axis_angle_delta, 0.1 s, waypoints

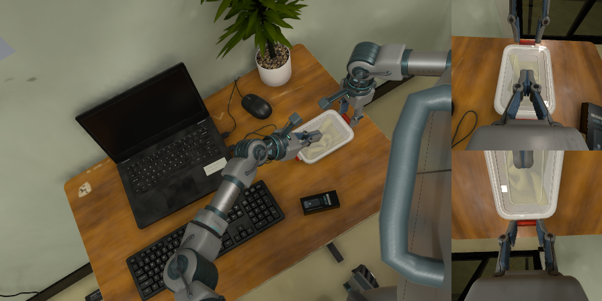R 532 -307 72, 1 13 -99, 100 -3 1, 37. L 535 -199 68, -2 -83 -55, -100 3 0, 0. Camera 109 80 1072, 47 -5 -88, -49 -84 -22

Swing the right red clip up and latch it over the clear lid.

right position: 0.1 0.4 0.5; rotation: -0.99 0.14 0.02 1.7; gripper: 4.4
left position: 0.1 0.0 -1.5; rotation: 0.98 0.16 0.12 1.4; gripper: 0.0
